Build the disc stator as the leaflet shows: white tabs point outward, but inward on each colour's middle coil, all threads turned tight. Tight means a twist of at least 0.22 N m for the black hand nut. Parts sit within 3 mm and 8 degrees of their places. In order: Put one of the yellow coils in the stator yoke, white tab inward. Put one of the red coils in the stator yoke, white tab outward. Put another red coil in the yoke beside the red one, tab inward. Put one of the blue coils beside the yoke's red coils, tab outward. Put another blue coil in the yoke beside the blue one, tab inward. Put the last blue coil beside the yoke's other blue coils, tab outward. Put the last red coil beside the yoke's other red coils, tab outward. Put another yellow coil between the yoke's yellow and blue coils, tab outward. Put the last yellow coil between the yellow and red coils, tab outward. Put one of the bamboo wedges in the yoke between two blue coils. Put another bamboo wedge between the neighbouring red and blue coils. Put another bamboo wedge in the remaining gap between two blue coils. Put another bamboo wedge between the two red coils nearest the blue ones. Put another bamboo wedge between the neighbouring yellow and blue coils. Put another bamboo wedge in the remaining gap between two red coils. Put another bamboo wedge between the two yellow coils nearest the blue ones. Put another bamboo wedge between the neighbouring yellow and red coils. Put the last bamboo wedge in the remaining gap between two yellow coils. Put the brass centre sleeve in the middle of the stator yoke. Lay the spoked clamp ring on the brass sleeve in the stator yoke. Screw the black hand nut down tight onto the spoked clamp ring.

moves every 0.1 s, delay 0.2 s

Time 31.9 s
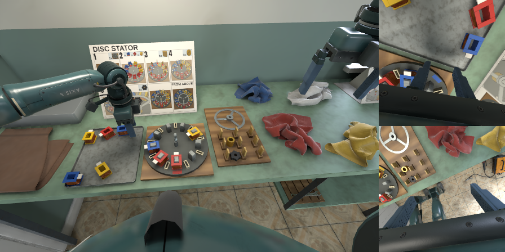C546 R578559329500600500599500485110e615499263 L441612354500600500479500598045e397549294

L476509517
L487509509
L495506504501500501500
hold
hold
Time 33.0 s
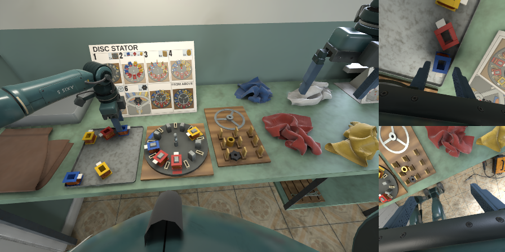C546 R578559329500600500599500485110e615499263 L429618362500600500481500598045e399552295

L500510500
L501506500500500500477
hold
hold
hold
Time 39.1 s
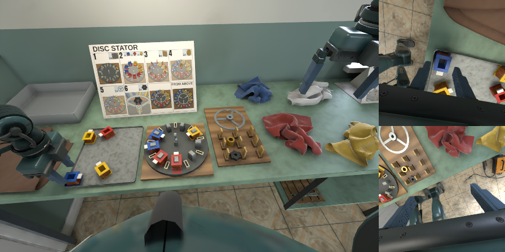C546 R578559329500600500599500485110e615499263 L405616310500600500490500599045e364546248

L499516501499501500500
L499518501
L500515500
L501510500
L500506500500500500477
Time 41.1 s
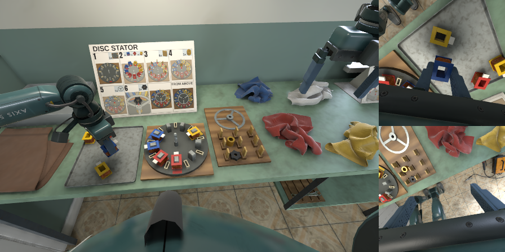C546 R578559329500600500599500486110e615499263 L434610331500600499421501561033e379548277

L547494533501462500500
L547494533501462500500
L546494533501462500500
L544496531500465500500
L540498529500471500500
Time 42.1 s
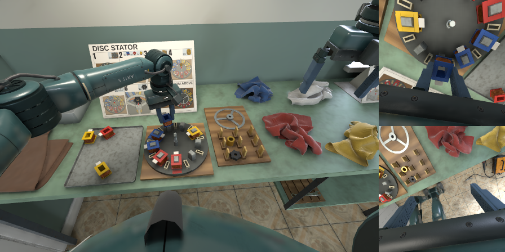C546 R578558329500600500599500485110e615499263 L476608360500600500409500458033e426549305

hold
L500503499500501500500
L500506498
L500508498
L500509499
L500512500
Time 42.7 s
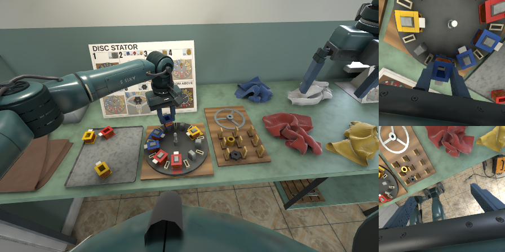C546 R578558329500600500599500485110e615499263 L476610360500600500409500458033e426550305

L500514500
L500513500
L500511500
L500508500
L500505500
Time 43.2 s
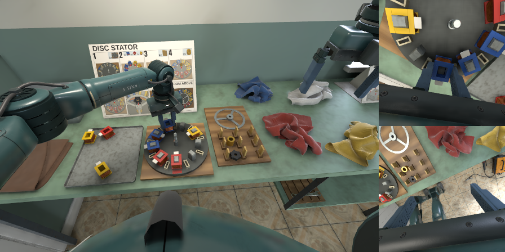C546 R578558329500600500599500485110e615499263 L476617360500600499409500458033e427553305

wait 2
L500500500
hold
L500500500500500500510
L500500499500500500508
hold
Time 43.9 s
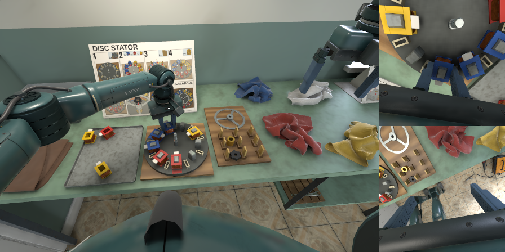C546 R578558329500600500599500485110e615499263 L476619360500600499409500458033e427554305

hold
L500499501
L500490501
L498480500500502500504
L484478499500507500500
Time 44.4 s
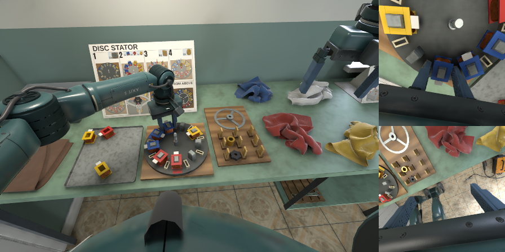C546 R578559329500600500599500485110e615499263 L476617360500600499409500458041e427553305

L468482499500514500500
L452491499500523500500
L444500499500531500500
L440505499500534500500
L439505498500534501500
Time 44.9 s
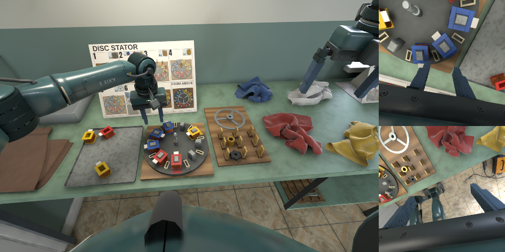C546 R578558329500600500599500485110e615499263 L457610360500600500400500491045e411549301

L440505498500533501500
L440504498500533501500
L444505499500531500500
L452507499500527500500
L466509499500517501500
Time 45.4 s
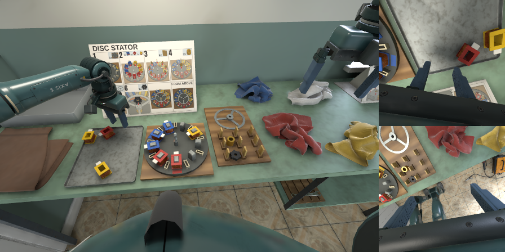C546 R578558329500600500599500485110e615499263 L425612359500600500413500550045e393549291

L480509499500508501500
L492506500500503500500
hold
hold
hold
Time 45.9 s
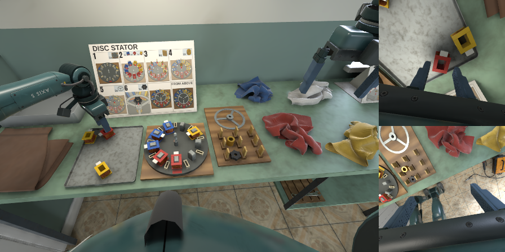C546 R578558329500600500599500485110e615499263 L415616358500600500423500564045e390551288

L500500500
L500501500
L501507500
L501513499
L500515499500500501500
L500513500
L500510500
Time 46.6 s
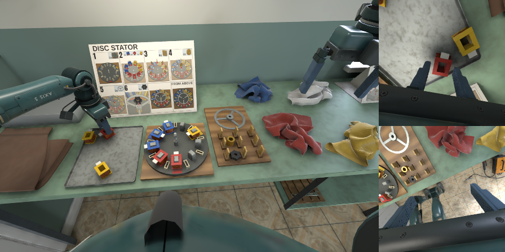C546 R578558329500600500599500485110e615499263 L415620358500600500423500564045e391553288

L500507500500500500477
hold
hold
hold
L500498500
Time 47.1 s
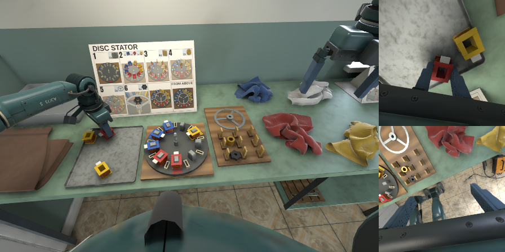C546 R578558329500600500599500485110e615499263 L415624358499600500423499564033e391554289

L500488500
L501476500500498500500
L505461499500492500500
L511452497500485499500
L525456491500479499500
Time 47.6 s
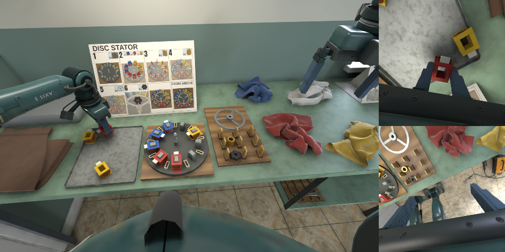C546 R578558329500600500599500485110e615499263 L416614358499600500420499560033e390550288

L539468485499476500500
L550483482499474500500e508491507
L556494480500473499500e512496510
L557500479500474499500e515500511
L558501479500474499500e519500514
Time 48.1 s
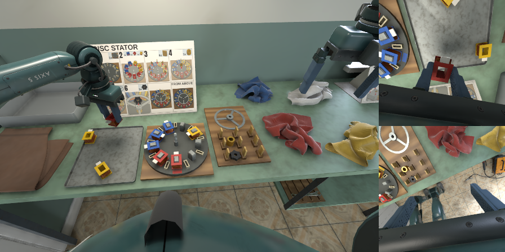C546 R578559329500600500599500486110e615499263 L437600350499600500402499519033e392544291

Re499501499 L557501479499473499500e523501516
L557500479499473500500
L558498479500473500500
L557501478500473500500
L557500479500474499500
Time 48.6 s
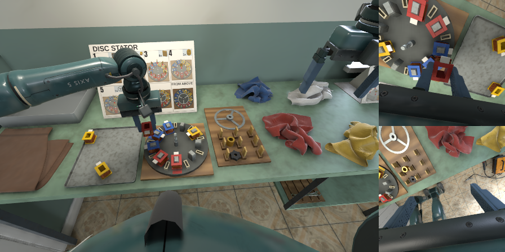C546 R578559329500600500599500486110e615498263 L469600339499600500405499470033e406544299

L555501479500474499500
L549508481500477499500
L541515485500482499500
L525518492500489500500
L511517496500495500500
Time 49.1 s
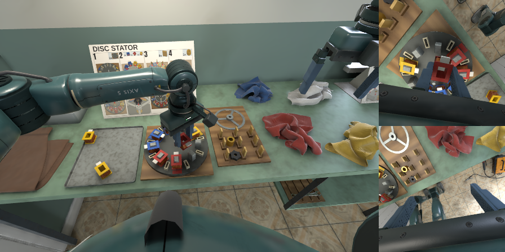C546 R578559329500600500599500485110e614498263 L496604328499600500426500433033e425548305

L502510499
hold
hold
hold
L500503501
L499506501
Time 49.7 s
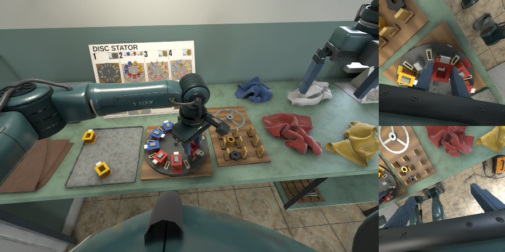C546 R578559329500600500599500485110e615498263 L499608327499600500429500430033e428550305

L499508500
L500509500
L500512500
L500513500
L500513500
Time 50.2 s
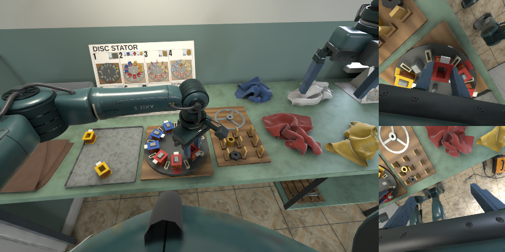C546 R578559329500600500599500485110e615498263 L499613328499600500429500430033e428553305

L500511500
L500508500
L500505500
L500503500
hold
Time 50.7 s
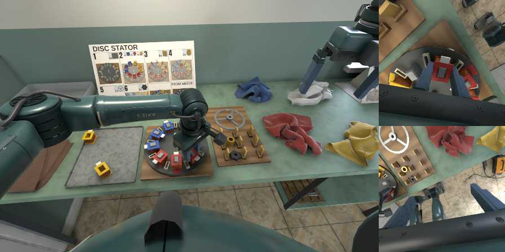C546 R578559329500600500599500485110e615498263 L499619328499600500429500430033e428555305

hold
L500500499500500500510
L500500499500500500508
hold
hold
L500498501
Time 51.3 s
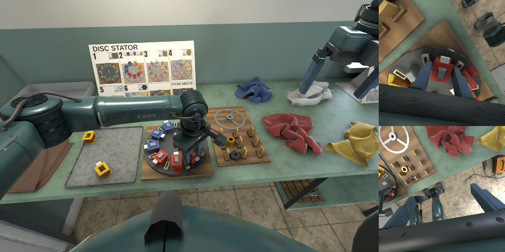C546 R578559329500600500599500485110e615498263 L499619328499600500429500430041e428556305

L500490501
L498480500500500500504
L485478498
L468482496
L454491493
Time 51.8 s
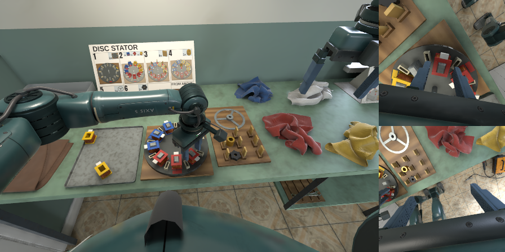C546 R578559329500600500599500485110e615498263 L498613328499600500429500430045e427553305

L445498492
L441502492499501500500
L441503492
L441504491e451496469
L441503491e455495466
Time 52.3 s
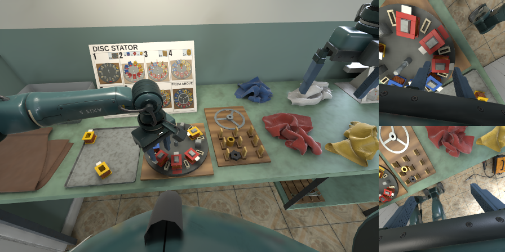C546 R578559329500600500599500485110e615498263 L467611323500600500428500430045e398550294

L441503492e458494463
L442503492500501500500
L446504492
L452505493
L468508495
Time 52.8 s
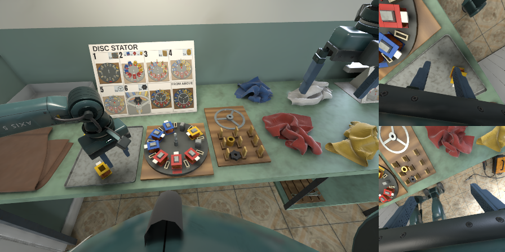C546 R578559329500600500599500485110e615498263 L436612319501600500428501431045e376548274

L481510498
L492507499
hold
hold
hold
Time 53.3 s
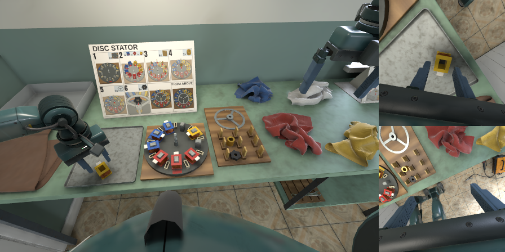C546 R578559329500600500599500485110e615498263 L426616317500600500428500431045e372548267

hold
L499508500
L499515499500499501500
L499517499
L500515499500499500500
L500510500
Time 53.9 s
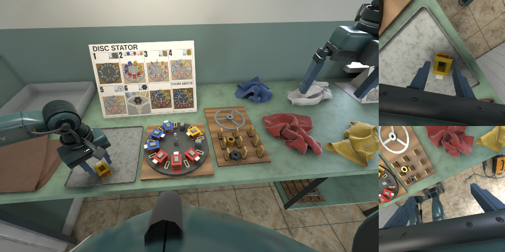C546 R578559329500600500599500485110e615498263 L426620317499600500428499430045e373550267

L500506500500500500477
hold
L500501500
hold
L500498500
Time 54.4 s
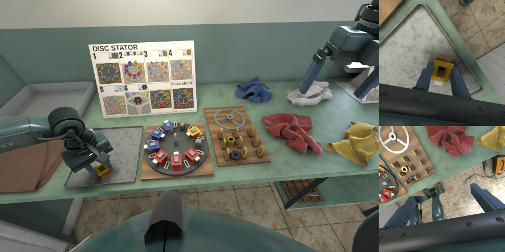C546 R578559329500600500599500485110e615498263 L426624317500600500429500430033e373551268

L500488501
L502476503500502500500
L513467509500508500500e505485512
L527465518500516500500e515487526
L540475528500521500500e527492539
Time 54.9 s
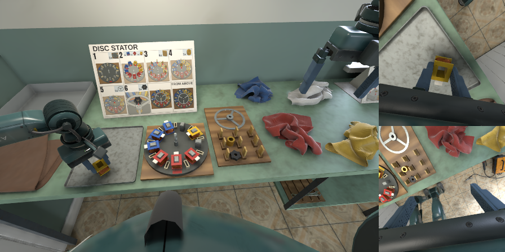C546 R578558329500600500599500485110e615498263 L428615319500600500425500434033e373548269

L548489533500523500500
L551496535500524500500
L551496536501524500500
L551496536501524500500
L551497536501524500500
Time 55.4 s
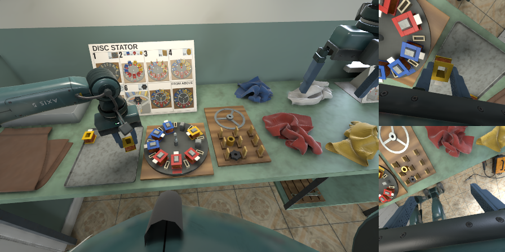C546 R578558329500600500599500485110e615498263 L453607336499600499404499471033e394546292

L552497537501525500500
L551497536501524500500
L548498534501522500500
L542500530501518500500
L529504522502512499500
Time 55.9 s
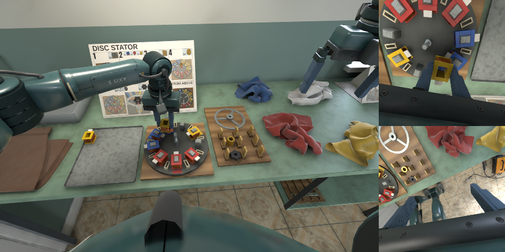C546 R578558329500600500599500485110e614498263 L480606355499600499401499515033e425546305

L516507513
L506506507501501500500
hold
hold
hold
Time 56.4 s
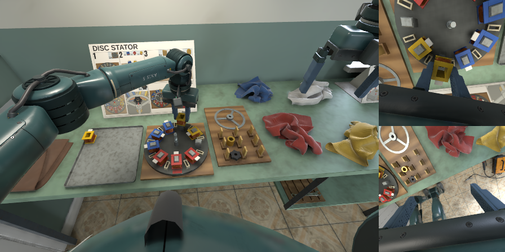C546 R578558329500600500599500485110e614498263 L490608361500600500403500526033e439547306

L500503499
L501505498500501500500
L501508499
L500509500
L500511500
L500513499
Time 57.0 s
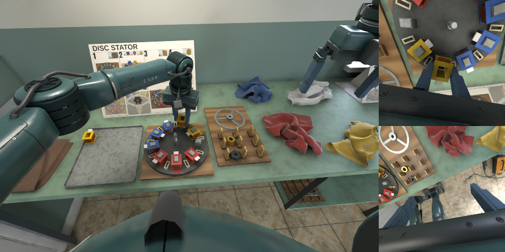C546 R578558329500600500599500485110e615498263 L490611361499600500404500527033e439549306

L500513499
L500512499
L500509499
L499506499
hold
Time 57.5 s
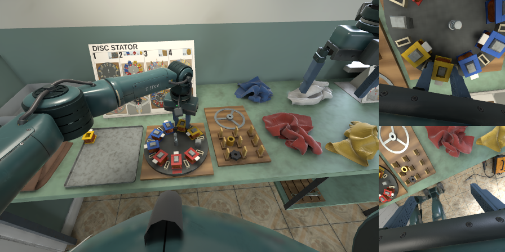C546 R578558329500600500599500485110e615498263 L490617361500600500404500527033e440552306

hold
hold
L499501499499500500510
L499501499499500500508
L500500500
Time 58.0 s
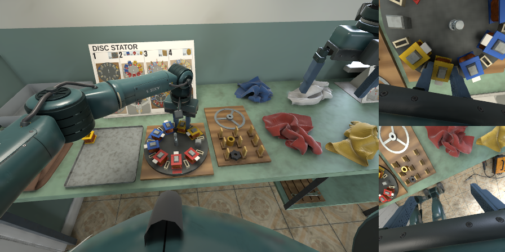C546 R578558329500600500599500485110e614498263 L490618361500600500404500527037e440553306

hold
L500494500
L500483500
L490478500501499500504
L473480498500497500500
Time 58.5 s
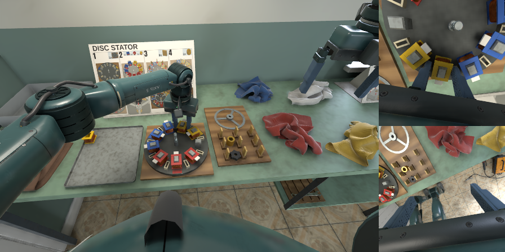C546 R578558329500600500599500485110e615498263 L490615361500600500404500527041e439551306

L456487496500496500500
L445496495500494500500
L440502494499493500500
L439504493499493500500
L438503494500492500500
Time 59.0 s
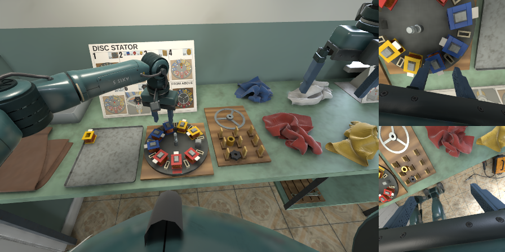C546 R578558329500600500599500485110e615498263 L466610359500600500402500518045e417548303

L438503494500492500500
L438503494499493500500
L439503494499493500500
L439503494500492500500
L438503494500492500500
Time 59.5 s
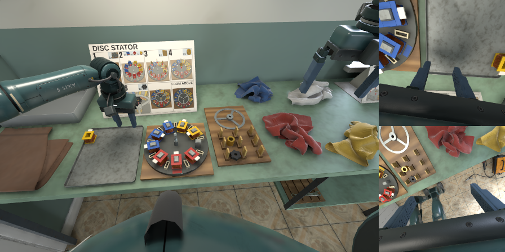C546 R578558329500600500599500485110e615498263 L433611355500600500400500504045e394548292

L440504494500493501500
L446505495500494501500
L457507496500496500500e488499488
L472509498500498500500
L486508499
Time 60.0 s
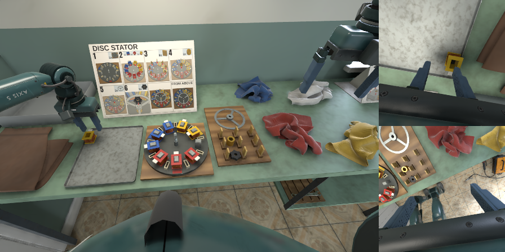C546 R578559329500600500599500486110e615498263 L403614352500600500400500492045e382548281

L495504499
hold
L500500500
hold
L501503500499499500500
L503509500
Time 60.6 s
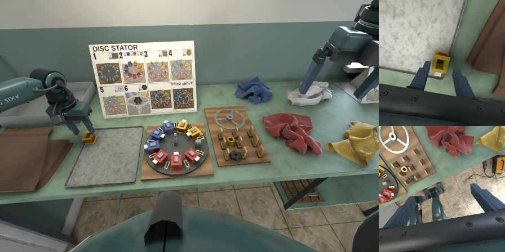C546 R578559329500600500599500485110e615498263 L399616352500600500400500492045e382549280

L503514500500499500500
L502515500
L501512500
L500508500
L500505500500500500477
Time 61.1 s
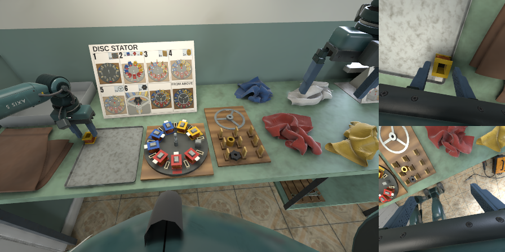C546 R578559329500600500599500485110e615498263 L400621352500600500400500490045e383551281

L500502500
hold
hold
hold
hold
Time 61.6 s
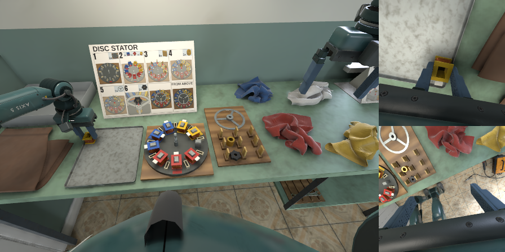C546 R578559329500600500599500485110e615498263 L400624352500600500400500490033e383552281

L500493500
L500482500
L503467500500504500500
L507454500499512500500
L519451499499519500500
L536461496500524500500
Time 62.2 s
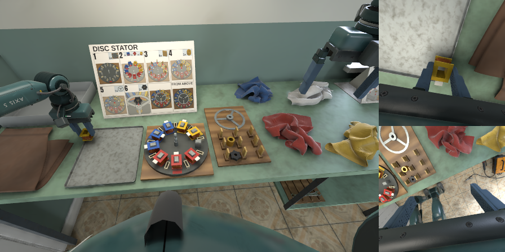C546 R578559329500600500599500485110e615498263 L401617352500600500400500493033e382549280

L550477494500526500500
L558490494500527500500
Re500500499 L562498494499528500500e519497518
L562500493499528500500e523497521
L562500493500527499500
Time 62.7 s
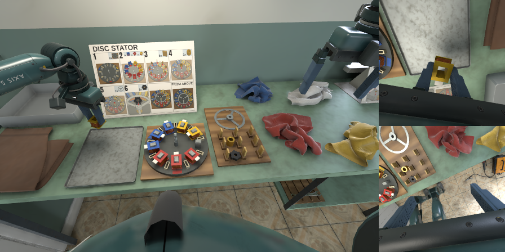C546 R578559329500600500599500485110e615498263 L425600349499600500409499541033e387543287

L562500493500527499500
L562500493500528499500
L562500493500528500500
L561500493500527500500
L561500493500527499500
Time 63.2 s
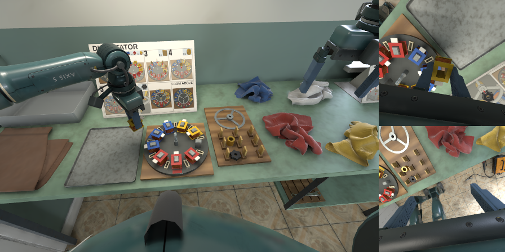C546 R578558329500600500599500485110e614498263 L458599346500600500442500582033e404542298

L562500493500528499500
L562499493500528500500
L558504493501525500500
L550512494501521499500
L535518496500514499500
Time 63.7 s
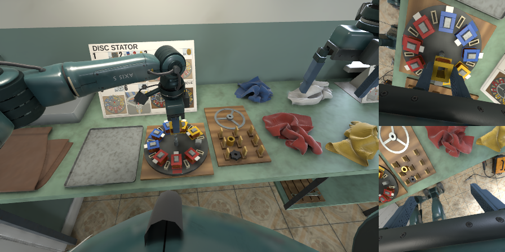C546 R578558329500600500599500485110e614498263 L492599342499600499491501600033e429543306

L518519498500507500500
L506514499
L501506500
hold
hold
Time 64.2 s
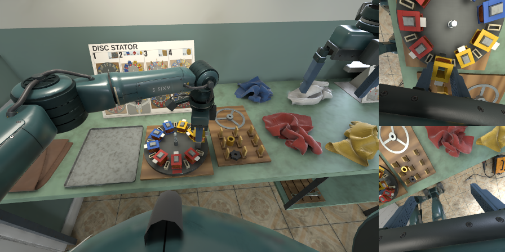C546 R578558329500600500599500485110e614498263 L505608340499600499509501600033e439547307

hold
L498503500500501500500
L497507500
L498509500
L500509500
L500511500
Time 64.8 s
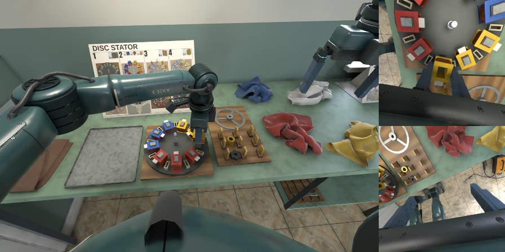C546 R578558329500600500599500485110e614498263 L504610340499600499509501600033e438549306

L500513500
L500513500
L500511499
L500508499
L500506500
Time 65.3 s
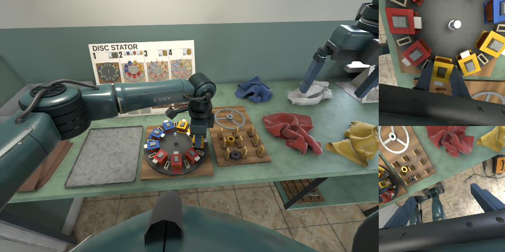C546 R578558329500600500599500485110e614498263 L504616340499600499509501600033e439552306

hold
hold
hold
L500500500500500500510
L500500500500500500508
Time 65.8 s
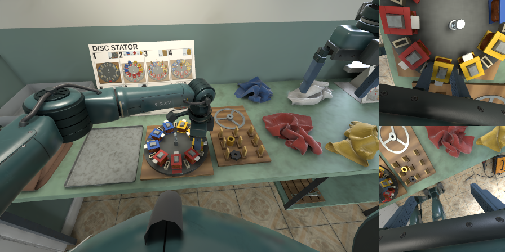C546 R578558329500600500599500485110e614498263 L504619340499600500509501600033e439553306

hold
hold
L500494500
L500483500
R500500500500500500460 L493472498500501500500
